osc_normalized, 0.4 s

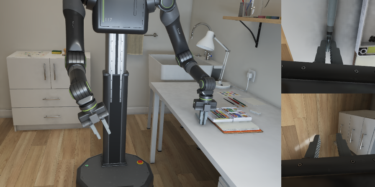R 538 -109 73, -4 42 -91, -8 90 42, 34. L 334 421 15, 0 0 -100, 12 99 0, 9. Camera 1510 -163 562, -93 19 -31, 19 98 5

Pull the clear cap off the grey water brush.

[0.000, 0.000, 0.000, 0.000, 0.000, 0.000, 0.38, 0.000, 0.000, 0.000, 0.000, 0.000, 0.000, 0.42]
